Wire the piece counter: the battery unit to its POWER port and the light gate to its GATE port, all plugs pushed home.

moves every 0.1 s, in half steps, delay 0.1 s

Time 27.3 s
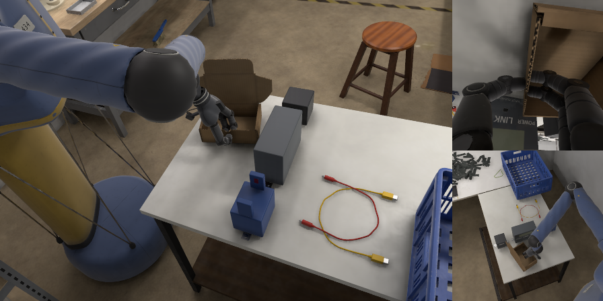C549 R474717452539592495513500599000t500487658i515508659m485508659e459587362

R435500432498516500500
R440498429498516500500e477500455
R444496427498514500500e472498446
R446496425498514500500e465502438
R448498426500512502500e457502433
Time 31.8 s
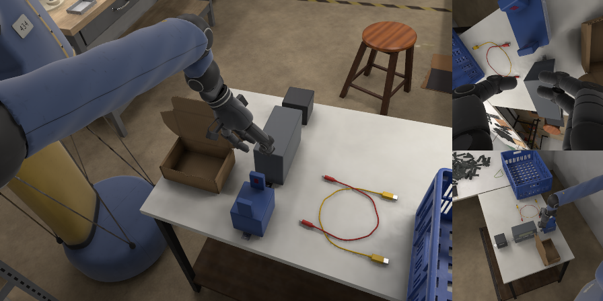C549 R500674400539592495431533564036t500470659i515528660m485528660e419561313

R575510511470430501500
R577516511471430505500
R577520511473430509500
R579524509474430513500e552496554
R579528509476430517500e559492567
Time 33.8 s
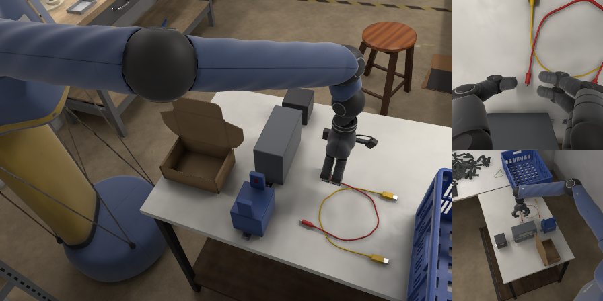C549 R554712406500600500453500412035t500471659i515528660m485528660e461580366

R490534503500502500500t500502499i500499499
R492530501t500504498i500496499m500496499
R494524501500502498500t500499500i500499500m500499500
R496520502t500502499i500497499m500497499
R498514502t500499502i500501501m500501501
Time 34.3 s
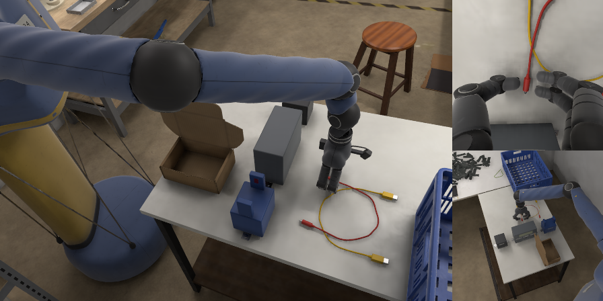C549 R552722405500600500452500412026t500476657i515524659m485524659e461586367

R498508502t500499501
R498504502t500499501m500501501
hold
Rt500499501m500501501
hold
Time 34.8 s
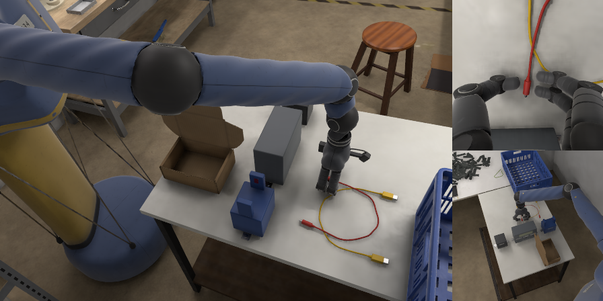C549 R552725406501600500451500413026t500475658i515524660m485524659e461587367

Rt500498501
Rt500503501i500497501m500497501
Rt500504501i500496501m500496501
Ri500495500
R496502500t500504500i500495500m500495500
Ri500495500m500495500
Rt500503500i500495500
Rt500503500i500495500m500496500
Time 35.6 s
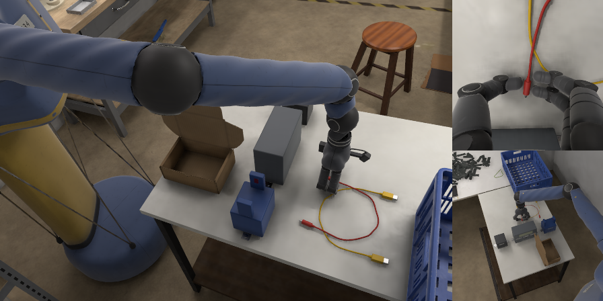C549 R552725406501600500452500413015t500480658i515517660m485518659e461587367

Rt500503501i500496501m500496501
Rt500503501i500496501m500496501
Rt500499501i500495501m500501501
Rt500498500i500495500
Rt500500499i500499500m500499500
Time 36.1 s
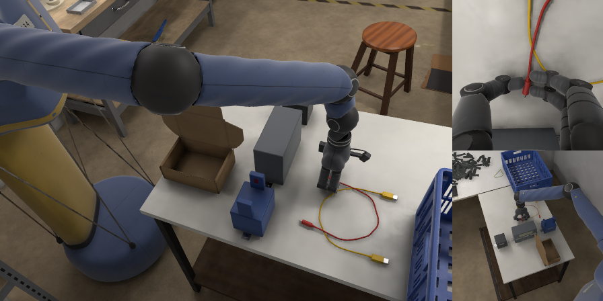C549 R552724405501600500451500413007t500483659i515512661m485514660e461587367

Rt500505498i500498498m500496499
Rt500509496i500495497m500493497
Rt500510495i500493496m500492496
hold
R498496502t500509496
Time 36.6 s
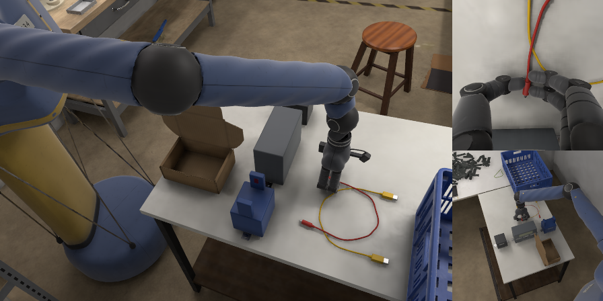C549 R552725405501600500451500413004t500485657i515510659m485513659e461587367

R498488502
R496480502m500492497
R496474502t500508496
R498472502t500506497i500494497m500494497
R500470502m500494497
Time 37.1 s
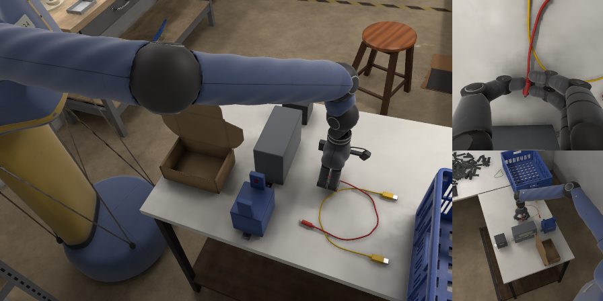C549 R552722405501600500451500413004t500485658i515510660m485513660e461585366

R498480502
hold
R498496502
hold
hold
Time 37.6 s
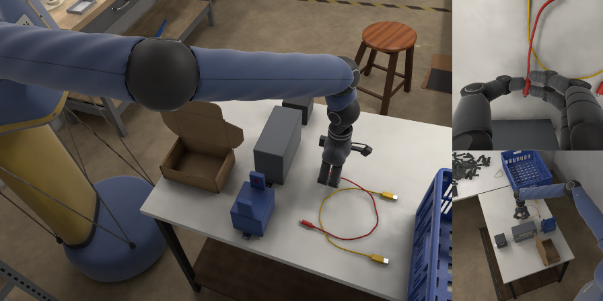C549 R552718405501600500451500413004t500485658i515511660m485513660e461583365

hold
hold
R498496504
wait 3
R501472526
R506448551
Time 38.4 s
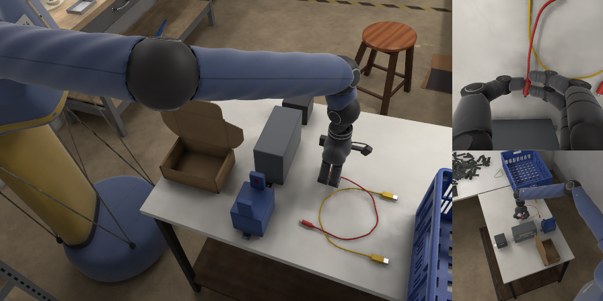C549 R552718406501600500452500413004t500485658i515511660m485513660e461583366

R510432570498500496500m500493497
R510430574499500492500
R503428579500500486500e502460514
R497432580502500480500
R489438581503500476500
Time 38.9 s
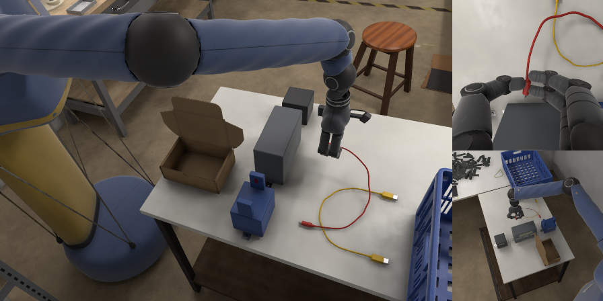C549 R554702423507600499452503413004t500485658i515511660m485513660e462574370

R480442584505500474500
R466448587505498476500
R456456586506498479500
R444466582506500485500
R435470579505500491500
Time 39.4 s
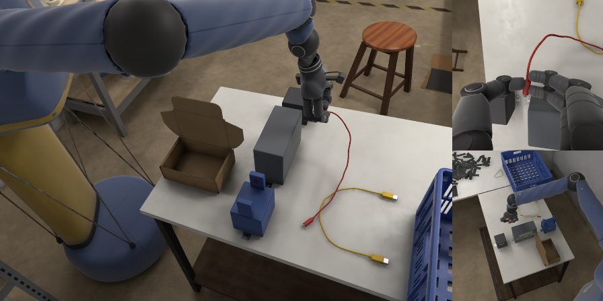C549 R548688445528596503454516413004t500485658i515511660m485513660e459566365

R425480570506504499500e501490506
R421486557510514503500t500508496i500493496
R420492545515536506500i500492496m500492496
R426500532521560506500t500509496
R437506527525572509500
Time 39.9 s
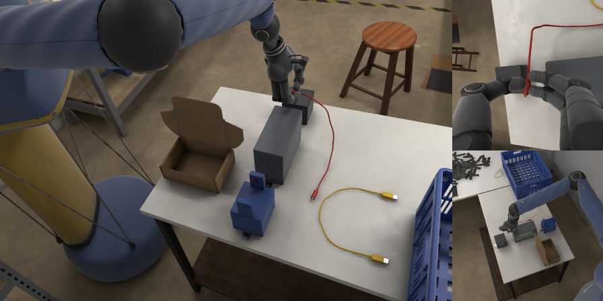C549 R528683462532595507443525422004t500485658i515511660m485513660e458564364

R443508526527578509500m500491495e502530496
R449512526525578511500
R454512529525580513500
R460518530522580517500
R466522532520582516500e515540526
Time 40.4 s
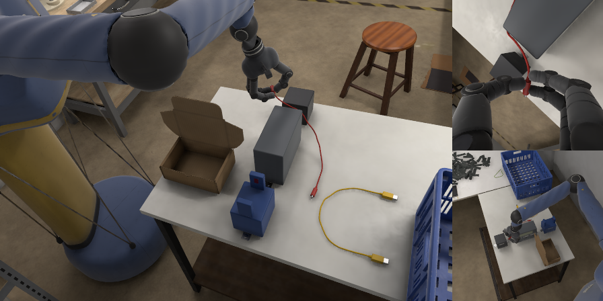C549 R513686469528596508405529486004t500485658i515511660m485513660e459572364

R474524537518582518500e516534532
R477526540516582518500e518538538
R481528540514582520500e518540540
R487530539512582519500e518512550
R493534541508582519500e520514555
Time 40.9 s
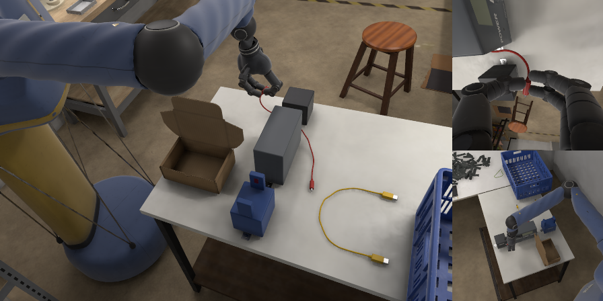C549 R506694478517598506421510561004t500485658i515511660m485513660e463582373

R501534540504582517500
R508540539502584516500e521520565
R516542534502582516500
R527538529500580514500
R530546518497578512500
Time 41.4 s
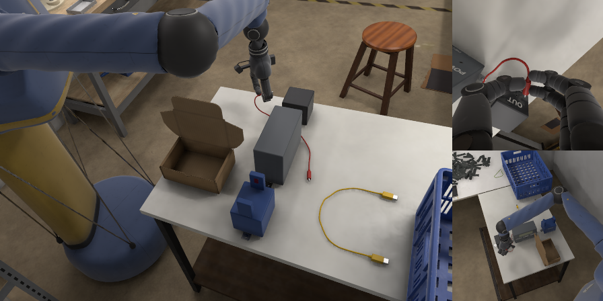C549 R508704489503600503488498599004t500485658i515511660m485513660e468586390

R538538500497556506500e509498545
R538532486498532502500
R525512489500514500500
R505504494
Rt500508496m500492496
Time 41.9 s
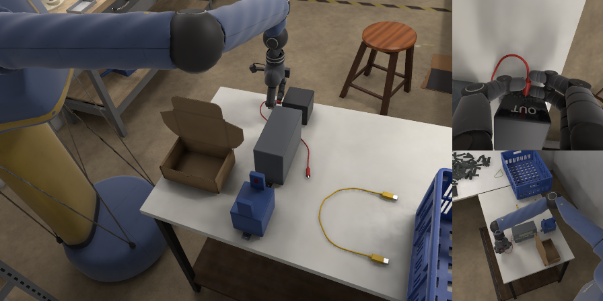C549 R516715489496600501532500595004t500486658i515511661m485513660e470591399

Rt500506497i500493497m500493497
R498496502500500498500
R500496502498500498500
R500496502498500496500i500493496
R502496502
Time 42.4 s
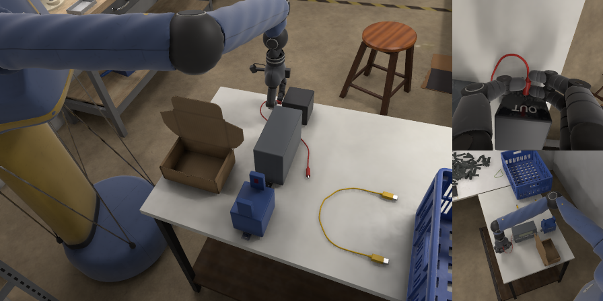C549 R517714489497600501533500595004t500485658i515511661m485513661e470591399

R504496498
R504498498
R504498498
R504498498
R504496498
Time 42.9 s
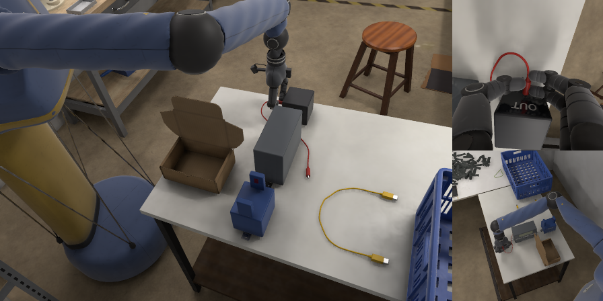C549 R518714489499600501532500595004t500485658i515511661m485513661e470591399

Rt500507496i500492496
Rt500508495i500492495m500492495
Rt500509495i500491495m500491495
hold
Rt500510495
R502496498t500511494i500489494m500489494
R504496498
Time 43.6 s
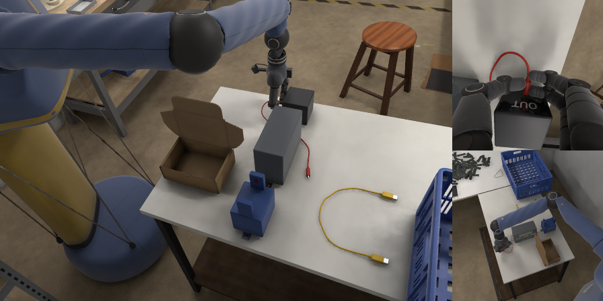C549 R519714488499600501533500595004t500486658i515511661m485512661e470591399

R506498497t500511494
R506498497
R509498495
R511498495
R511496495
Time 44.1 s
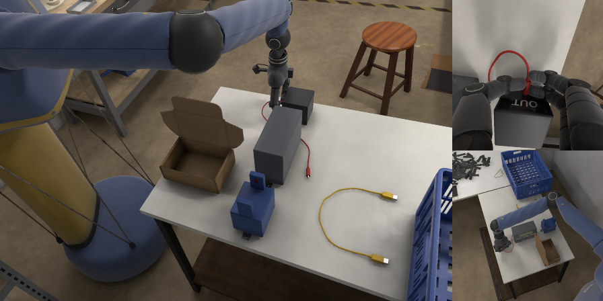C549 R520714488499600501532500595003t500486658i515510661m485512661e470591399

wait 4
R502496498
R498496500
R498496502
R496496502
hold
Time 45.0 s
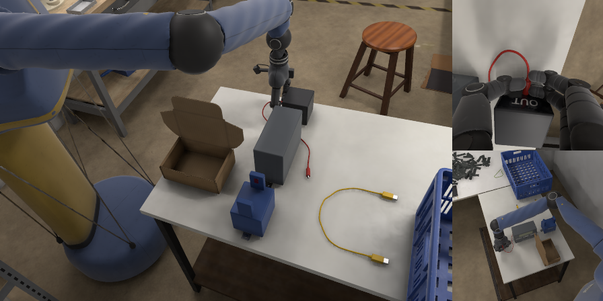C549 R520714488499600501533500595003t500486658i515510661m485512661e470591399

Rt500510495i500490495m500490495
Rt500510494i500490494
hold
Ri500490494
Rt500506496i500495496m500495496
R498496502t500497500i500505498m500504498
Rt500490502i500512499m500510499
Rt500489502i500512499m500510500
Rt500492501
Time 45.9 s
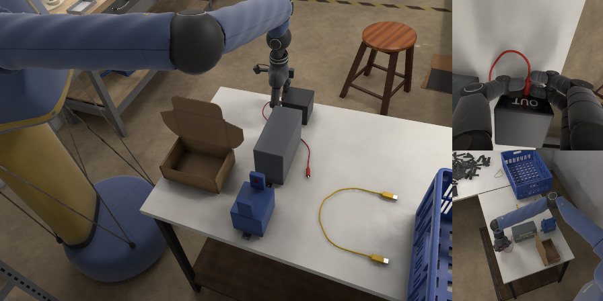C549 R520714488499600501532500595011t500482658i515515659m485516659e470591399

Rt500497499
Rt500500499m500501500
hold
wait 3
R494466501500500496500t500495500i500505500m500505500
R492432501501500490500
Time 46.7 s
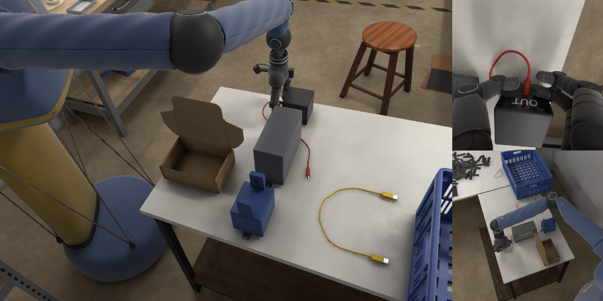C549 R520714488499600501533500595026t500475659i515524660m485523660e470591399

R497410494507500475500
R504408486513500461500m500502500e478430413
R524410467511500459500e474428414
R546422453508500469500
R570450438502502486500
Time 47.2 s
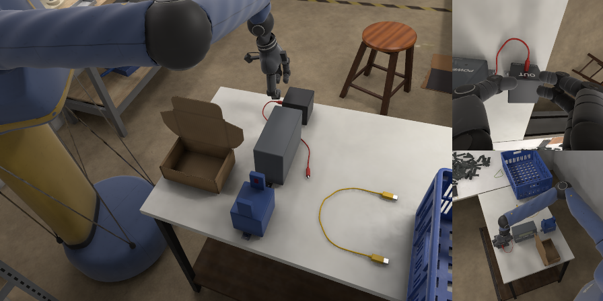C549 R522693484524597507531485594036t500470659i515528660m485528660e466575381

R583478427496502498500
R585508425493500505500e500504498
R579526431493498507500
R563532443495500505500
R543532459
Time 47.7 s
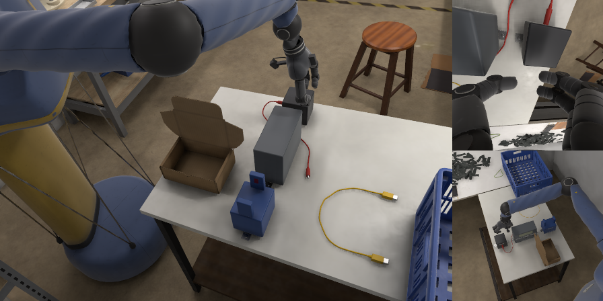C549 R545690465527596505530486594036t500470659i515528660m485528660e463574375

R523518476
hold
hold
hold
hold
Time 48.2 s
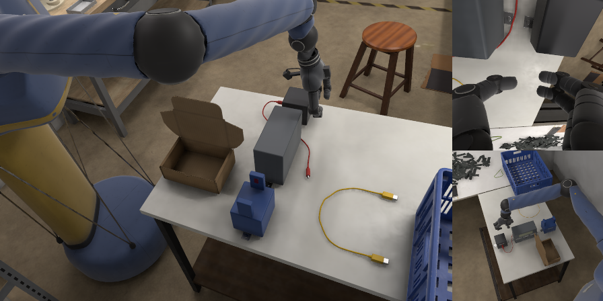C549 R551694459526597504531487594036t500470659i515528660m485528660e464577375

hold
R498498502
R498498502
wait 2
R504496486503506492500
R509496471508516483500
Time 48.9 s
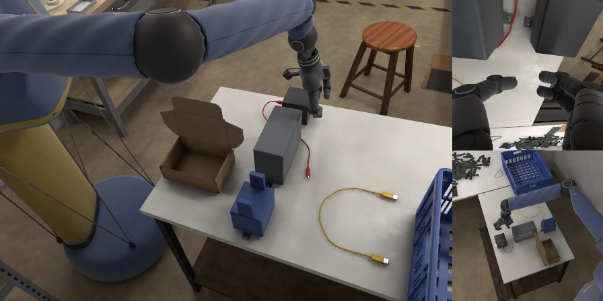C549 R551694459527596505531487594036t500470659i515528660m485528660e464577375

R511498461513528473500e472520430
R509500461517538472500e472528432
R507500459522548482500e478534445
R509498457523552497500e484532464
R509500459518550516500
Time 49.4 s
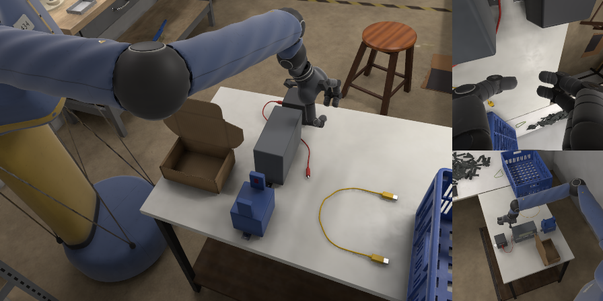C549 R555694448545589505557467575036t500470659i515528660m485528660e458582359

R507500460511542529500
R505500460507530529500
R502500466503518523500
R499500478e506500515
R497496494
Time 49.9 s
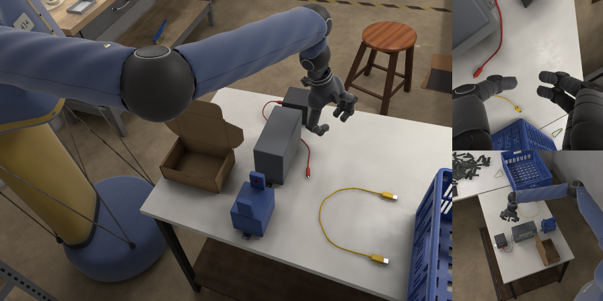C549 R556696437526596503582476552036t500470659i515529660m485528660e459584361

hold
hold
R493502489495488491500t500496500i500504500m500504500
R487508474490474481500t500492504i500512509m500512508
R478510463485462472500t500488512i500511513m500511513
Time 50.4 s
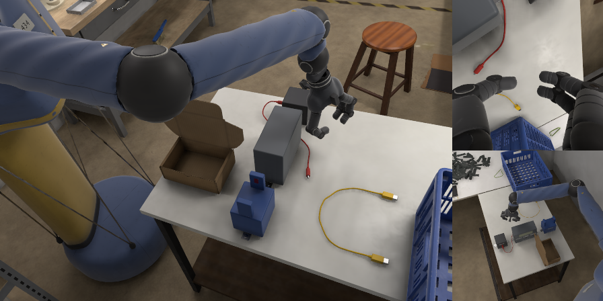C549 R555697434533595501575473561043t500467659i515533662m485532662e456584356

R475512457479452471500t500488514m500508511e460496431
R473512453474446483500i500505507m500505507
R473512453471444493500i500504504m500505504
R473516453470444501500t500499502
R474516451471444507500e486482480
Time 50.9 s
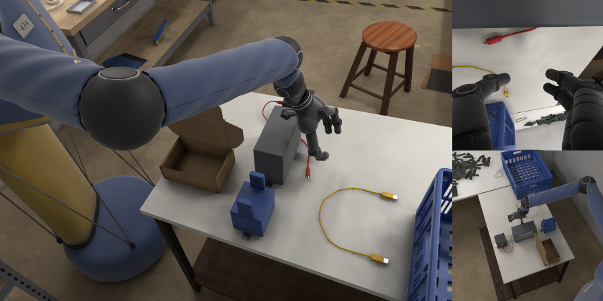C549 R550701422545589500537481591067t500455674i515544675m485544675e449581344

R475514455475446523500
R478514461481452538500t500501499
R483516470486458549500t500499499
R483518474492464551500t500499500
R484520484497474542500
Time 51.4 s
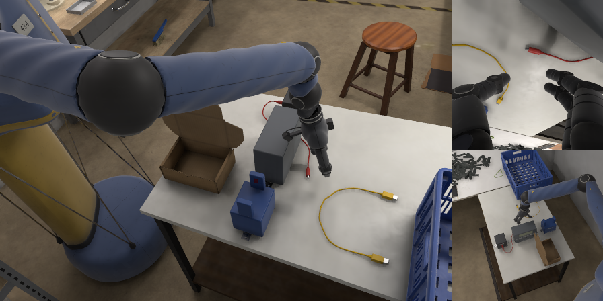C549 R544706411518598500492502600068t500454674i515545675m485546676e450576347

R483522490499484530500
R486514496498492516500
R492502501
R496496502
hold
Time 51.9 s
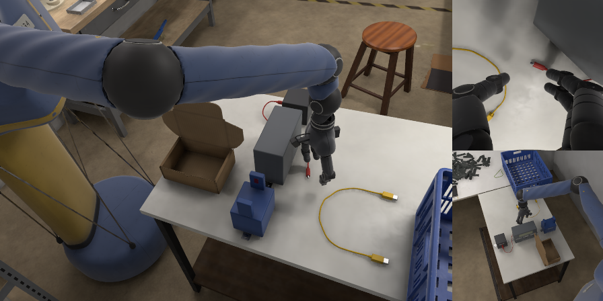C549 R541711409500600500481500598069t500454674i515545675m485546676e456578356

hold
hold
R494502503
R489510507e505508509
R487518509
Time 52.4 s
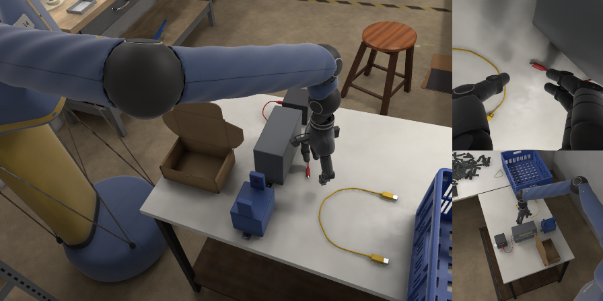C549 R540712409500600500481500598069t500454674i515545675m485546676e456578356

R489520509
R491524505
R496524504
R496520502
R498514502500500500500
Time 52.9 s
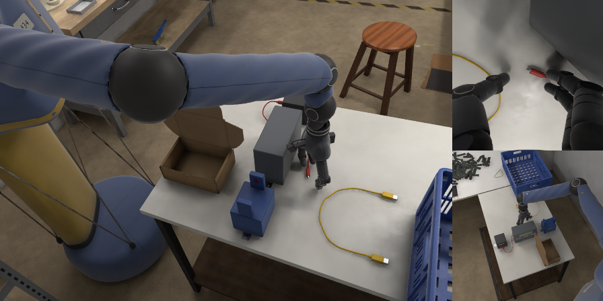C549 R539719410500600500481500598069t500454674i515545675m485546676e457581357

R502504498
R508498497
R517498492
R525498489
R534498486
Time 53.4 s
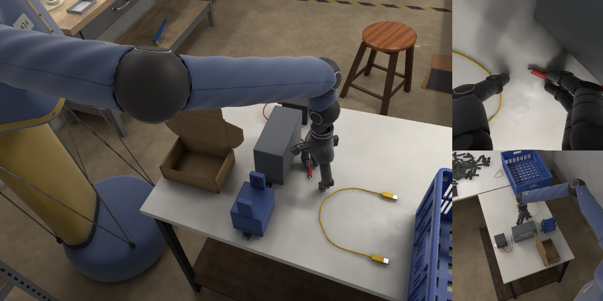C549 R542720409500600500481500598069t500454674i515545675m485546676e457583359

R534496484m500499500
R521490490
R506480499
R500468502e502486504
R498464502e502482504
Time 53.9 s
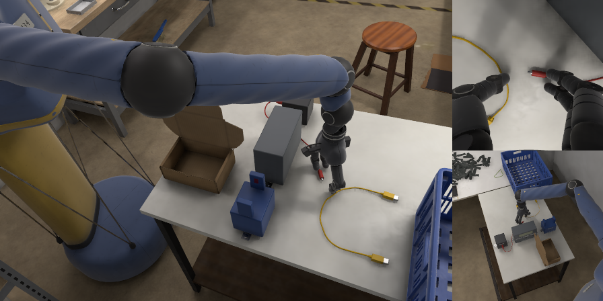C549 R548718406500600500481500598069t500454674i515545675m485545676e459584362

R496476502
R498488502
hold
hold
R508486499500500486500t500503496i500496494m500496494
